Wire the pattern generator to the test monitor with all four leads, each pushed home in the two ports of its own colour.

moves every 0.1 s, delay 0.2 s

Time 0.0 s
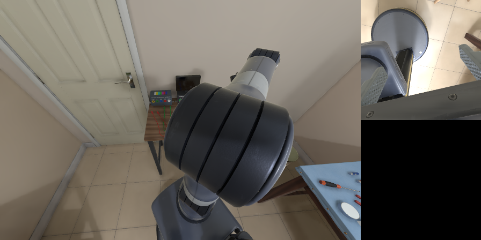C548 R558597338500600501584499554110e510530269

hold
B502500496
B506501485
B511503470
B516504456
B521504445
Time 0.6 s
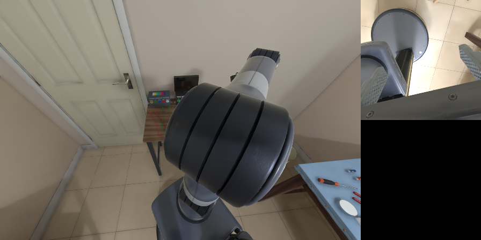C547 R558597338500600501584499554110e510530269

B525505436
B527505431
B527505428
B526505429
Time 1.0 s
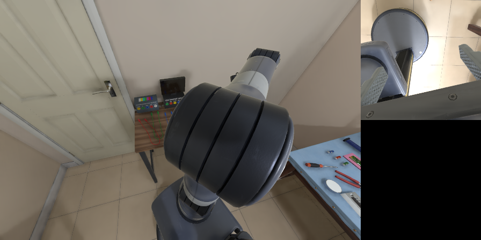C548 R558597338500600501584499554110e511530268

B525505434
B522504442
B518504453
B513503465
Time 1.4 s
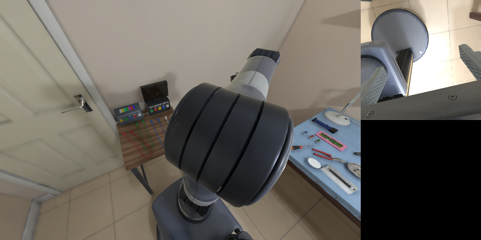C548 R558597338500600501584499554110e510530269

B507502480
hold
hold
hold
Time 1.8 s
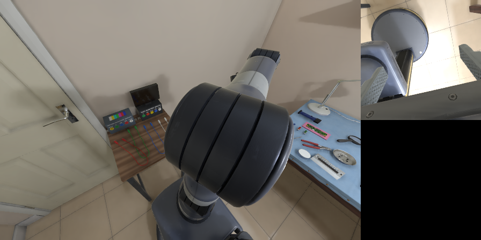C548 R558597338500600501584499554110e510530269

hold
R493506506500500500460
R485513513501500501460
R477521522502501501460
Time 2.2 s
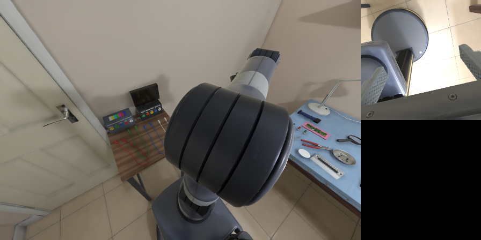C548 R557597339500600501584499554110e510530269

R471527528502501501460
R467531531502501501460
R465532532503501502460
R465532532503501502460
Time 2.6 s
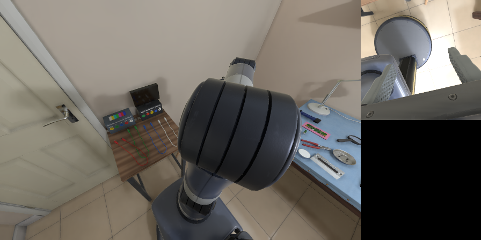C548 R547608349499600503585499553076e513530272

R465531532503501502462
R465531532503501502500
R465532532503501502500
R465532533503501502500
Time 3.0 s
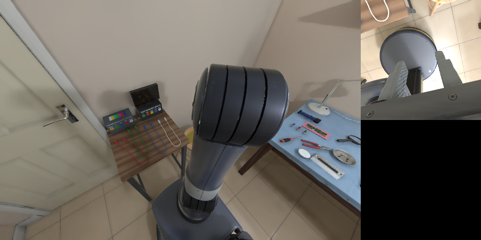C548 R533620361497600506586500551044e516530282

R465532533504500502500
R465532532504500502500
R465531532503501502500
R465531533503501502500
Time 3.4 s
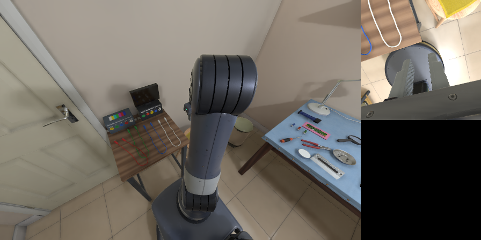C548 R516636377494599511586499551024e516532297

R465531533503501502500
R466531532503501502500
R466532532503501502500
R466532533503501502500
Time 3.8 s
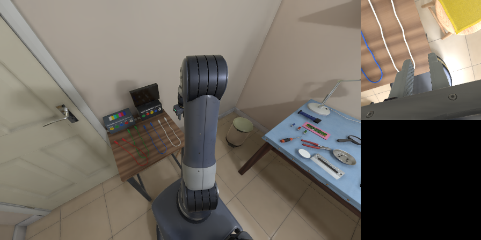C548 R501650391492599514587500549024e512538315

R465531533504501502500
R465531532
R466531532503501501500
R467530532503501502500
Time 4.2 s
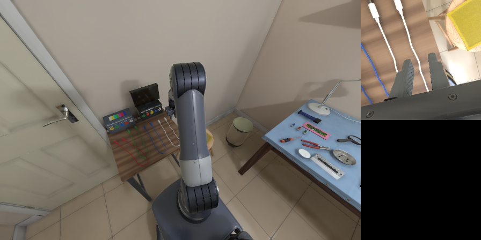C548 R486664405490598518588500548024e505548331

R469527529503501502500
R476521522503500501500
R485514515502500501500
R493506507
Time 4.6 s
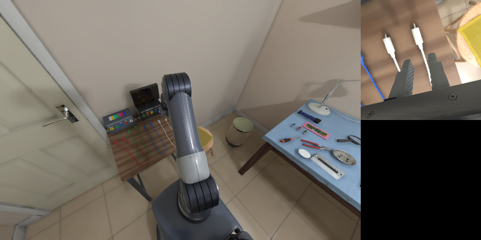C548 R473675417489597521588500547024e496562343

hold
hold
R501499500
R501499501
R502500506501498500500
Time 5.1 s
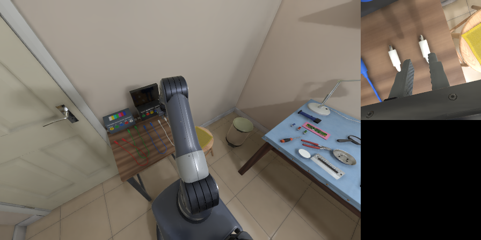C548 R469679421488597522588500547024e493567347

R502500511501497500500
R502500513500497500500
R502499512500497500500
R502500506
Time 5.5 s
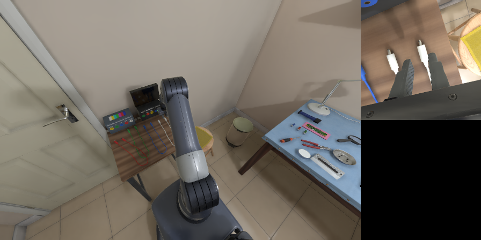C548 R469680424488597523587500549024e494569348

hold
hold
hold
R500499500
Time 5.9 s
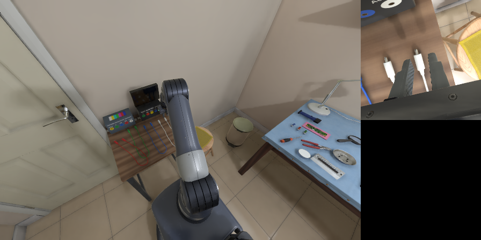C548 R470680427487597522586500551024e494571350

R500501497
R500505492500503501500
R499510492501504501500
R498516497
R498518502
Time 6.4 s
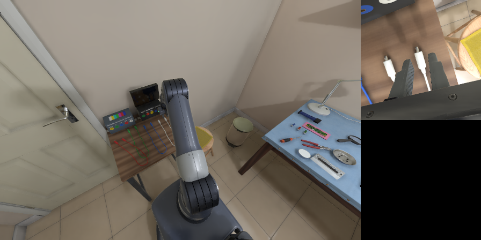C548 R470682425487596523587500548024e494570349

R499516503
R499509502500500500500
hold
R500503499500500500476
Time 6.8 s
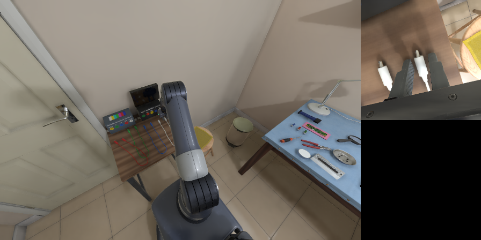C548 R469688426487596523588500548024e493575352

hold
hold
hold
hold
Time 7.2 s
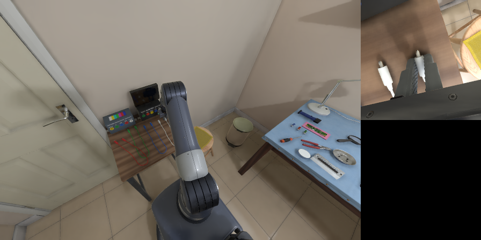C548 R469688426487596523588500548012e493575352

hold
hold
hold
R500501500500500500510
R500499500
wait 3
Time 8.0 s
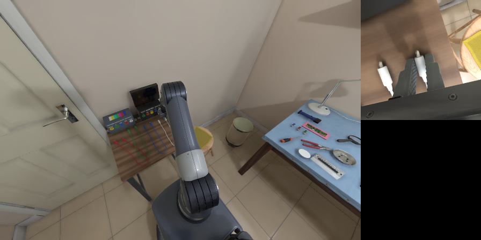C548 R469688426487596523588500548021e493575352

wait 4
R501498499
hold
hold
R501499498
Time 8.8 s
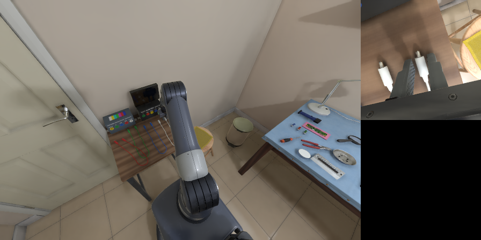C548 R469688426487596523588500548022e493575352

hold
R501499499
R502500498500501500500
R503500496500501500478
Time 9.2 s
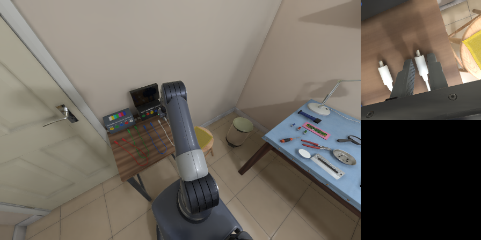C548 R469688426487596523588500548022e493575352

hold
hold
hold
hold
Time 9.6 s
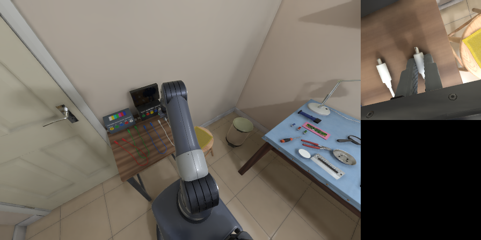C548 R469688425488596524588500547012e493574351

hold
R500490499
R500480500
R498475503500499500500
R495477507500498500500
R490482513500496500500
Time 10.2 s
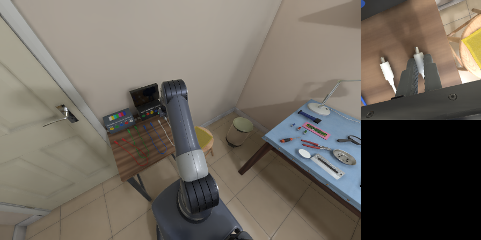C548 R469684425488596524588500547012e493572350

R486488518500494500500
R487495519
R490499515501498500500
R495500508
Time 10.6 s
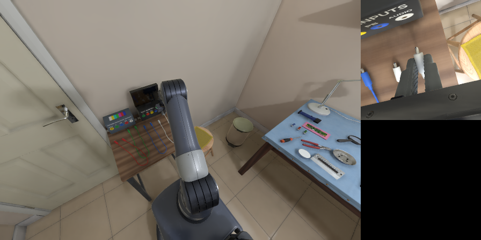C548 R466677430487596523586500551012e492572350

hold
hold
hold
R497500503500499501500
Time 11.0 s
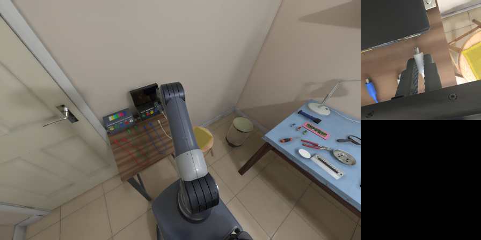C548 R462676435486596523584499554012e491576352

R494500507
R494500509
R495499508
R495499507501500501500
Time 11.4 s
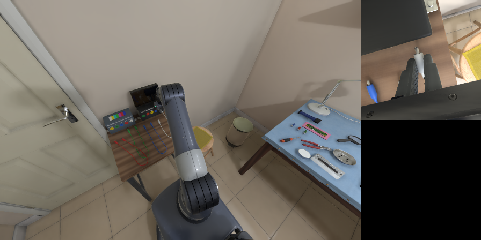C548 R461677437485596523584500554012e491578353

R495499507
R494498509
R493499511
R494499509503500502500
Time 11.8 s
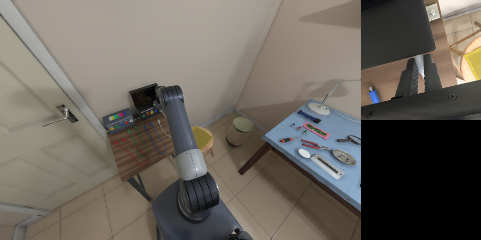C548 R459677439485596522584500554012e490581355

R495499508
hold
R495499508503500501500
hold
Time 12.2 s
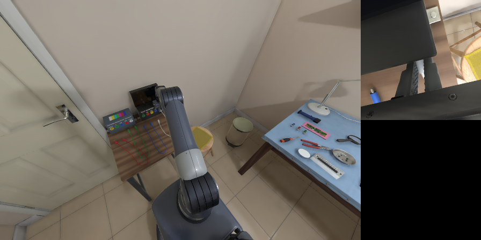C547 R458677441485596522584501554012e489583356

hold
R494499509
R493499510504500502500
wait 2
R495499508503500502500
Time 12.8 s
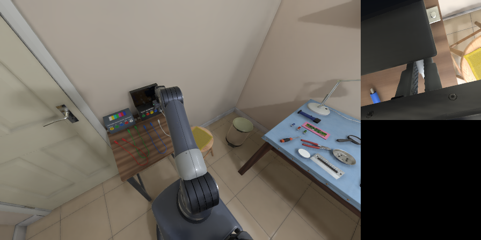C547 R458677441485597522584501554012e489583356

R497499505502500501500
R499499502
R501499499501500500500
hold
hold
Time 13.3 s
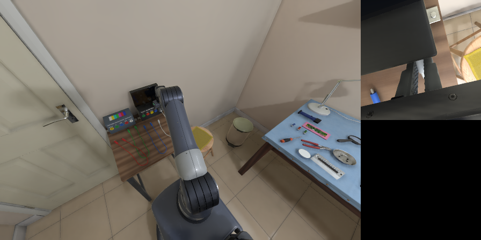C548 R459677440485596522584500554012e490582355

R501499499500500500512
hold
hold
hold
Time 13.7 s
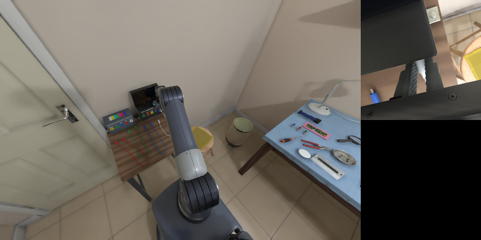C548 R459677440485596522584500554014e490582355

R500497499
R501491497
R501484494
R497483490
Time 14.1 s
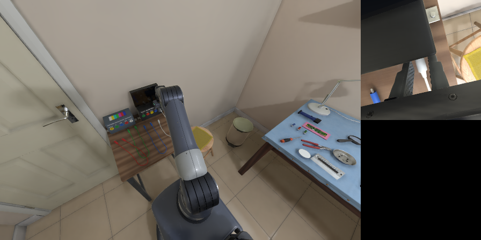C548 R459676440485596522584500554024e490582354

R491488486
R482494481
R474497476
R467498470
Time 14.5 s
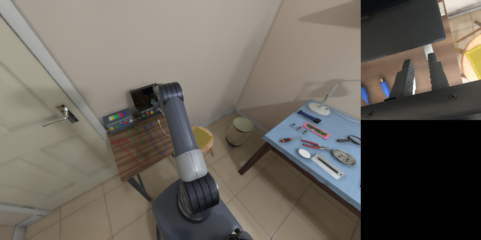C548 R456670435485596522584500554024e489576351

R463499466500501500500
R461500465
R461499465
R462499465
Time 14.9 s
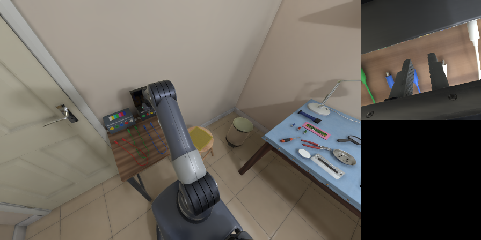C548 R443670424486596522585500553024e482570345

R462500466500501500500
R464504468
R469508472
R478510479
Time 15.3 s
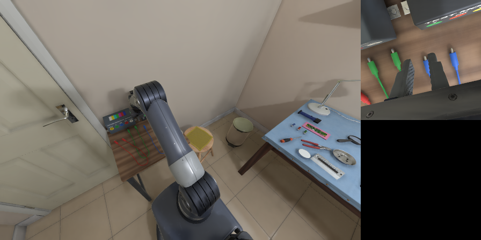C548 R424670408486596523585500552024e473567337

R487509487
R494505493
hold
hold
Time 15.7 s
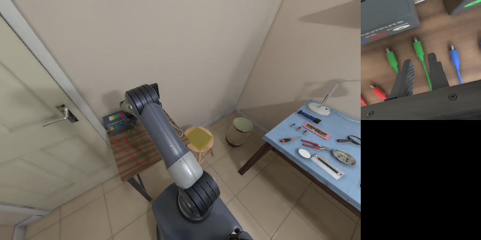C548 R415675400486596523585500552024e467569333

hold
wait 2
R499507502
R498517504
R497524506500499500500
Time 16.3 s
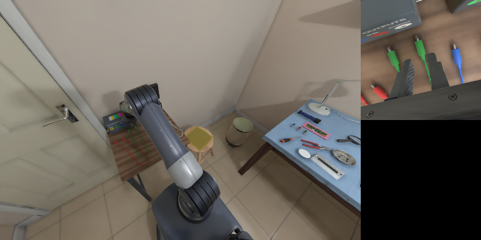C548 R414675399486596522585500552024e467569333

R497524506
R497519505
R499513503
R500506501
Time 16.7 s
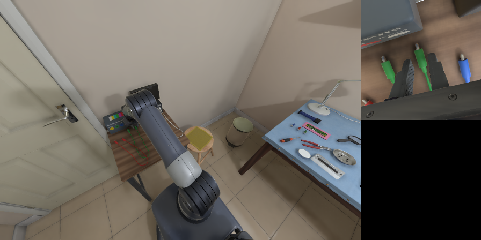C548 R413685402486597522585500553024e464576337

hold
hold
R501499499500500500476
hold
hold
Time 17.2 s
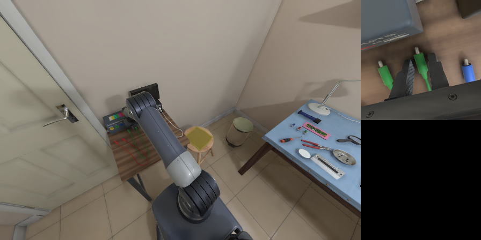C548 R412688403486596522585500553024e463579338

hold
hold
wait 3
R504490502
R507481504
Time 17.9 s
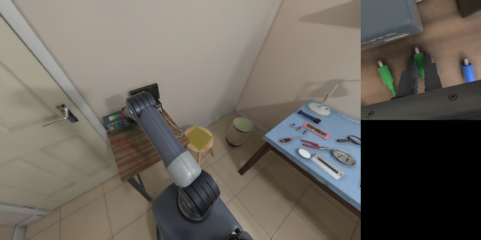C548 R412688403486597522585500553012e463579338

R514476507
R522477510
R529482515
R533490516
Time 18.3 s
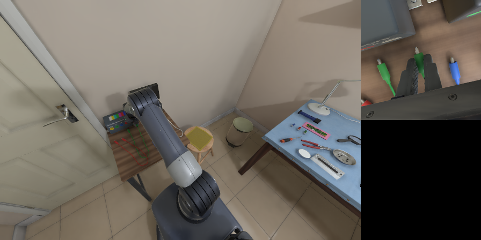C548 R417680405486596522585500553012e466575338

R531495515500499500500
R526496513
R515498511
R505500510
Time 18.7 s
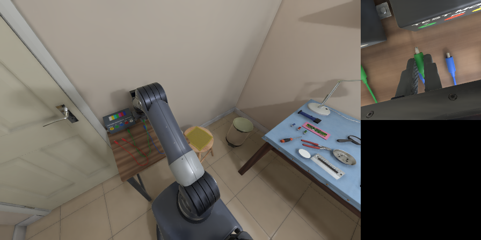C548 R428677411486596522584500554012e473570340

R501501507
hold
hold
hold
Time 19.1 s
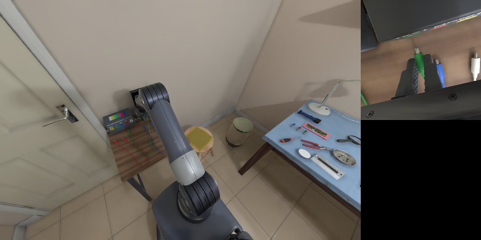C548 R432677415486597522584500554012e476572342

R498499504
R495499508
R494500509501501501500
R494499508
R495499508
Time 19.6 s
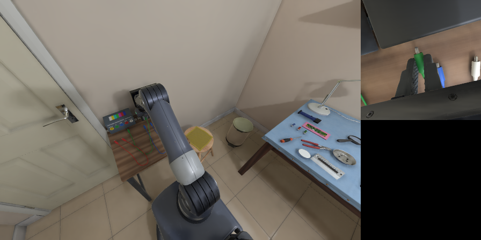C548 R431676417486596522584500554012e475574343

R495498508501499501500
R494498511
R493499513503500502500
R493499512
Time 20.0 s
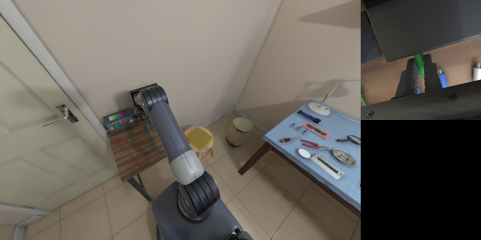C548 R429677420486597522584500553012e474576345

hold
hold
hold
R497499506502500501500
